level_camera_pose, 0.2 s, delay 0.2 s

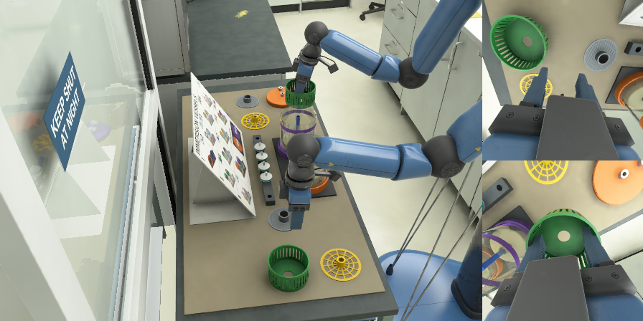R 157 881 1412, -21 98 6, 27 0 96, 64. L 93 893 836, -5 100 3, -1 -3 100, 50. Base. Camera 1026, -3 64 77, 100 5 0
R539720603479598506527500596064 L523723459495600503499497600050 B500500500

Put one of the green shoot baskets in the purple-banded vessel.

R538700592472596505516499599067
